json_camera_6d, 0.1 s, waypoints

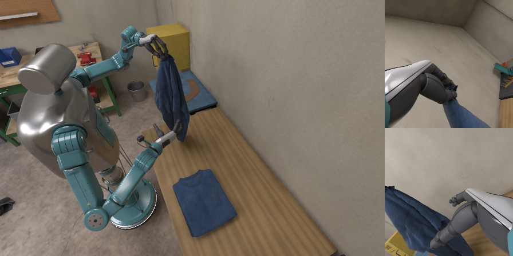R -124 -20 869, -17 -67 72, 98 -14 10, 96, tips 15 -12 123, 21 106 124, 4 106 125. L -136 -340 840, 66 72 20, -53 27 81, 2, tips 14 -33 124, 21 -49 125, 3 -52 127. Base. Camera 1924, -2 -67 -75
{"right": {"position": [-0.124, -0.020, 0.869], "rotation": [-0.036, -0.728, -0.684, 0.984, -0.144, 0.101], "gripper": 0.096, "thumb": [0.015, -0.012, 0.123], "index": [0.021, 0.106, 0.124], "middle": [0.004, 0.106, 0.125]}, "left": {"position": [-0.136, -0.340, 0.840], "rotation": [-0.532, 0.636, -0.560, -0.531, 0.265, 0.805], "gripper": 0.002, "thumb": [0.014, -0.033, 0.124], "index": [0.021, -0.049, 0.125], "middle": [0.003, -0.052, 0.127]}, "base": [0.000, 0.000, 0.000]}

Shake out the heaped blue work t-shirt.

{"right": {"position": [-0.094, -0.067, 0.873], "rotation": [-0.028, -0.705, -0.709, 0.956, -0.227, 0.188], "gripper": 0.080, "thumb": [0.015, 0.000, 0.124], "index": [0.021, 0.093, 0.126], "middle": [0.004, 0.093, 0.125]}, "left": {"position": [-0.137, -0.341, 0.840], "rotation": [-0.529, 0.637, -0.561, -0.533, 0.265, 0.804], "gripper": 0.000, "thumb": [0.020, -0.074, 0.103], "index": [0.018, -0.022, 0.109], "middle": [0.006, -0.035, 0.117]}, "base": [0.000, 0.000, 0.001]}
